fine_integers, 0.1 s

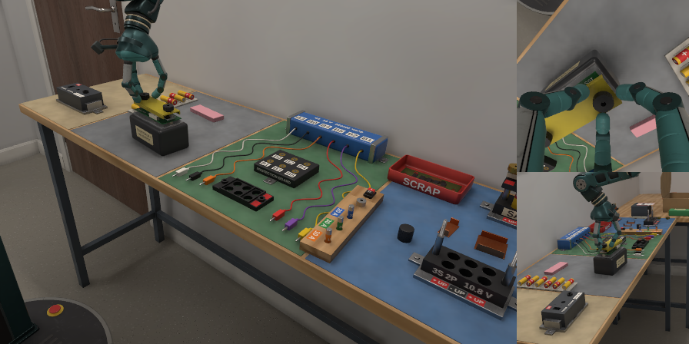R 135 461 923, -1 6 -100, -18 98 6, 37, tips 0 -27 153, 23 13 153, -23 13 153. Base. Camera 917 -247 1272, -45 74 -49, 85 53 2
13453,46108,92282,2812,-31183,-921,3723,0,-2724,15253,2317,1338,15258,-2317,1338,15263,0,0,0

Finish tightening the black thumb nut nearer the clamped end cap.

13453,46125,92268,2812,-31183,-918,3319,0,-2424,15253,2017,1138,15258,-2017,1138,15263,-3,0,-1
